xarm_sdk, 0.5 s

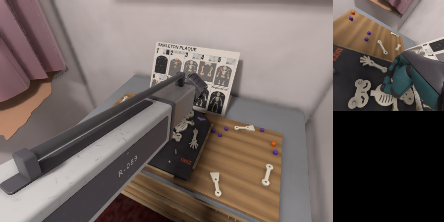R 583 277 824, -8 -6 -99, 4 100 -7, 6, tips 18 30 104, 18 65 105, 7 37 87, -9 32 78, -18 32 70. Base. Camera 194 -149 1382, 49 57 -66, 72 -69 -6
arm.set_servo_cartesian([582.7, 277.0, 824.0, -176.2, -4.7, 177.6])
arm.set_gripper_position(55)
arm.move_thumb(17.8, 29.9, 103.6)
arm.move_index(17.9, 65.4, 104.9)
arm.move_middle(6.6, 36.5, 86.6)
arm.move_ring(-8.5, 31.5, 78.4)
arm.move_little(-17.8, 32.0, 70.1)
base.move(0.0, 0.0, 0.0)

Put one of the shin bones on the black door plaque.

arm.set_servo_cartesian([675.0, 171.6, 825.0, -177.8, -2.5, 156.2])
arm.set_gripper_position(54)
arm.move_thumb(17.1, 29.8, 103.4)
arm.move_index(17.1, 65.4, 104.7)
arm.move_middle(6.6, 36.5, 86.7)
arm.move_ring(-8.4, 31.2, 78.3)
arm.move_little(-17.6, 32.0, 71.1)
